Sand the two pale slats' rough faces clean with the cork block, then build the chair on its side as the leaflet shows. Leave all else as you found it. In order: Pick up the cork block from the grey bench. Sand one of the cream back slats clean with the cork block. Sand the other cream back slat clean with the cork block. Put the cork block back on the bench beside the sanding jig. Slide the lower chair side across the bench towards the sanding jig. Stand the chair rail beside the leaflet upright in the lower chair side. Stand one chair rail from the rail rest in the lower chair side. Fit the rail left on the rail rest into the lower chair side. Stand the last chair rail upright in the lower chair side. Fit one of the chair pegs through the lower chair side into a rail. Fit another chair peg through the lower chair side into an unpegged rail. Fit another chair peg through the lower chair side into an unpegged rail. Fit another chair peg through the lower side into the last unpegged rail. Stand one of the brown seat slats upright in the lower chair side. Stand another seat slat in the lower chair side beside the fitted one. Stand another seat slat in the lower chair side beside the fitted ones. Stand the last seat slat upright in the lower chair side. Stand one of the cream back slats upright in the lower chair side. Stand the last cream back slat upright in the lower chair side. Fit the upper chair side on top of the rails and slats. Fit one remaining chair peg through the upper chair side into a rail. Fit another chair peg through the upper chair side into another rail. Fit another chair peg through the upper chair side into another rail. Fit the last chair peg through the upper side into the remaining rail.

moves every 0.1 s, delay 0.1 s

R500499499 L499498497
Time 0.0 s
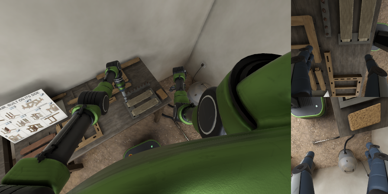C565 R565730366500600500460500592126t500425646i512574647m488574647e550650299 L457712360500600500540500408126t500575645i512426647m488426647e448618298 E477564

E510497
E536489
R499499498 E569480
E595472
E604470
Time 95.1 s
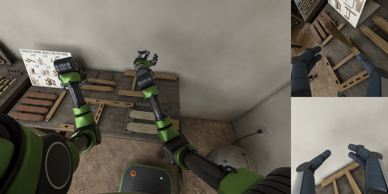C555 R507617408538516591587526459043t500469645i512530647m488530647e536646279 L391651377442581506565542564082t500549645i512450647m488450647e434647294 E508555

L540521525505481485500t500488500i500512500m500512500
L534523526505481485500t500488500i500512500m500512500
L528525527505482485500t500495500i500511500m500511500
L523527528505482485500t500495500i500505500m500505500
L516530528505482485500t500499500i500501500m500501500
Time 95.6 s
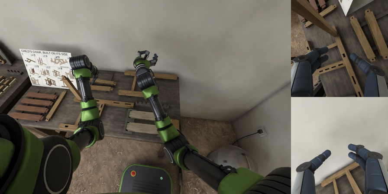C555 R507617408538516591587526459043t500469645i512530647m488530647e536646279 L406661388461592498551524582052t500535645i512466647m488466647e437644300 E508555

L510531529505481485500t500491499i500505499m500505499
L503534529505481485500t500498500i500503500m500503500
L498536530505481486500t500492498i500507499m500507499
L491538531506481486500t500502500i500500501m500500501
L486540532506481486500i500499500m500499500
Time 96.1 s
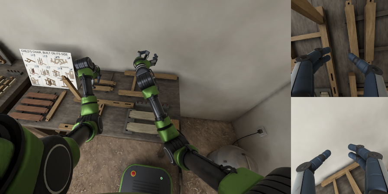C555 R507617408538516591587526459043t500469645i512530647m488530647e537646279 L408676401482598495530510595040t500528644i512471646m488471646e434640306 E508555

L479543533506481486500t500504501
L476542532505483486500i500499500m500499500
L481530522504488490500
L488515510
hold
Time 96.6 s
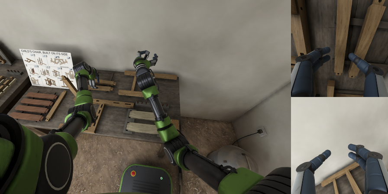C555 R507617408538516591587526459043t500469645i512530647m488530647e537646278 L401692413500600499509501600046t500532645i512469646m488469647e427631314 E508555

hold
hold
hold
L501507499
L502515499501500501500
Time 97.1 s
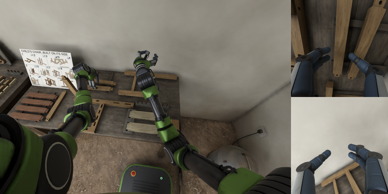C555 R507617408538516591587526459043t500469645i512530647m488530647e537646278 L400692413500600500509500600046t500532645i512469647m488469647e427631314 E508555

L502520499
L502521499t500496500i500504500m500504500
L501518499i500505500m500505500
L501515498t500495500i500505500m500505500
L501509498t500495500i500505500m500505500
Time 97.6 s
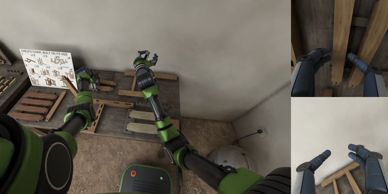C555 R507617408538516591587526459043t500469645i512530647m488530647e537646278 L400701413500600500509500600038t500528645i512473646m488473647e427630314 E508555

Lt500496500i500505500m500505500
Lt500496500i500505500m500505500
Lt500496500i500500501m500501500
Lt500489497i500508498m500508498
Lt500478491i500517494m500517494
Lt500470485i500525490m500525490
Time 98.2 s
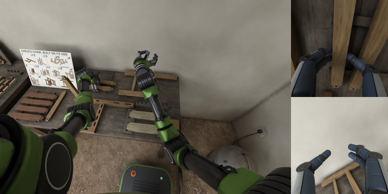C555 R507617408538516591587526459043t500469645i512530647m488530647e537646278 L400702413499600500509500600028t500522645i512477647m488477646e427630314 E508555

Lt500472486
Lt500472487i500526490m500526490
hold
L500495499
L500491499
L500484499
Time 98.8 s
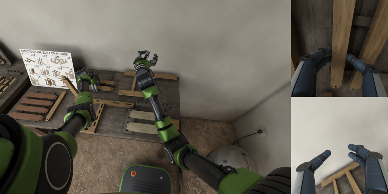C555 R507617408538516591587526459043t500469645i512530647m488530647e537646278 L400701413500600500509500600028t500521644i512477647m488477646e427631314 E508555

L501479499
L501482499
hold
hold
hold
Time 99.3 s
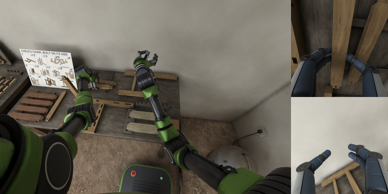C555 R507617408538516591587526459043t500469645i512530647m488530647e537646278 L400696413500600500509500600027t500521644i512477647m488477646e427631314 E508555

hold
L501493497504503503500
L502489496508507507500
L503486493512511510500
L504485491515513512500
L504483489516514512500
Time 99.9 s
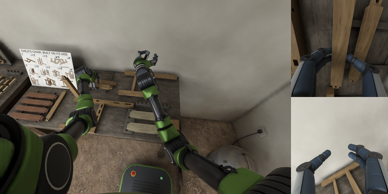C555 R507617408538516591587526459043t500469645i512530647m488530647e537646278 L400693412491599513520490597027t500521644i512477647m488477646e430639306 E508555

L504481487516514513500
L504479485515514513500
L504478483515514513500
L504476482515514513500
L504475481516514513500
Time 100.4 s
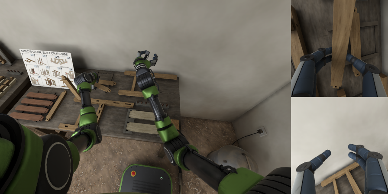C555 R507617408538516591587526459043t500469645i512530647m488530647e537646278 L401685408479591535541476588027t500521644i512477647m488477646e435649289 E508555

L505475479516514513500
L505476478516514512500
L505477477515514512500
L504477477515514512500
L505479477515514513500
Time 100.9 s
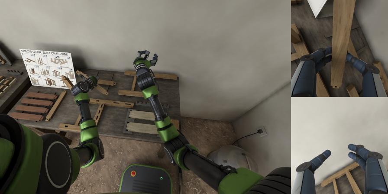C555 R507617408538516591587526459043t500469645i512530647m488530647e537646279 L403675400473576560563467571027t500521644i512477647m488477646e439656274 E508555

L505481477516514513500t500473488i500527489
L505484477516514513500
L504486477516514513500
L504488478516514513500
L504490478516514513500
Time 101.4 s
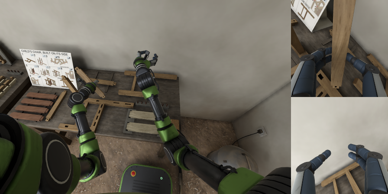C555 R507617408538516591587526459043t500469645i512530647m488530647e537646279 L405668391475555580581467548027t500522644i512477647m488477646e443658261 E508555

L504493479516514513500
L503495480516514513500
L503497482516514513500
L503498483516514513500
L502499485516514513500
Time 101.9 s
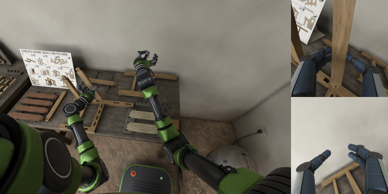C555 R507617408538516591587526459043t500469645i512530647m488530647e537646279 L406665383485530594594476523027t500522644i512477647m488477646e446659255 E508555

L502501487515514513500
L501501489515514513500
L501502491515514512500
L500506494514513511500
L500509496512511510500
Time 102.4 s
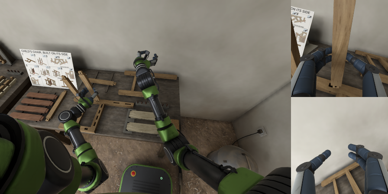C555 R507617409538516591587526459043t500469645i512530647m488530647e537646279 L407665379501507600600492499027t500522644i512477647m488477646e443658257 E508555

L500508498508507507500
hold
hold
hold
hold
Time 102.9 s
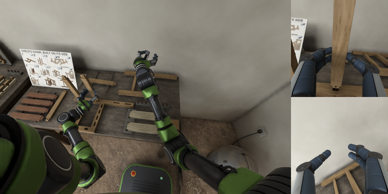C555 R507617408538516591587526459043t500469645i512530647m488530647e537646279 L407668378509499600600500491027t500522644i512477647m488477646e441658260 E508555

hold
L501499499
L501501498499500500500
L501503498
L501505498t500474489i500527488m500527489
L501505499
L501506499
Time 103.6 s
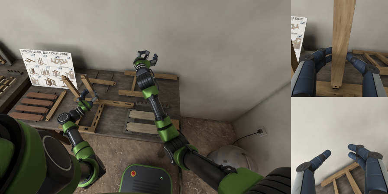C555 R507617408538516591587526459043t500469645i512530647m488530647e537646279 L407670378509500600600500491027t500522644i512477646m488477646e441658260 E508555

L501506499
L501506499
L501506499
L501506499
L501506498
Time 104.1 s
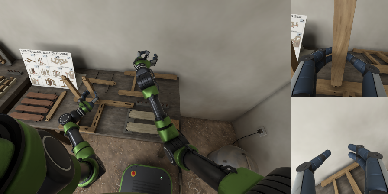C555 R507617408538516591587526459043t500469645i512530647m488530647e537646279 L407673378509500600600500491027t500522644i512478646m488477646e441658260 E508555

L501506498
L501506499
L501506499
L501505499
L501503499
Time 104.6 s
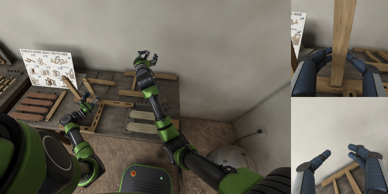C555 R507617408538516591587526459043t500469645i512530647m488530647e537646279 L407675378509499600600500491027t500522644i512478646m488478646e440658260 E508555

hold
hold
L501499499
hold
hold
hold
